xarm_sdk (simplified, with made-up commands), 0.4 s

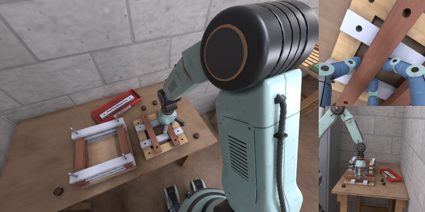R 378 82 45, 1 0 -100, -17 99 0, 36, tips 0 -29 146, 20 14 145, -20 14 145. Base. Head -13 53. Camera 47 194 681, 59 -13 -80, -22 -98 0
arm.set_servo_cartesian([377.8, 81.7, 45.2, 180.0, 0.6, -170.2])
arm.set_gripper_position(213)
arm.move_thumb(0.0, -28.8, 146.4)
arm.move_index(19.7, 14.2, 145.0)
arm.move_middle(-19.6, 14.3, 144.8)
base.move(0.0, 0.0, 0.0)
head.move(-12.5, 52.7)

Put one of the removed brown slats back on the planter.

arm.set_servo_cartesian([377.8, 81.4, 56.3, 181.1, 0.7, -170.2])
arm.set_gripper_position(125)
arm.move_thumb(0.0, -17.8, 142.4)
arm.move_index(16.8, 5.2, 142.2)
arm.move_middle(-16.7, 5.3, 142.0)
base.move(0.1, 0.3, 0.0)
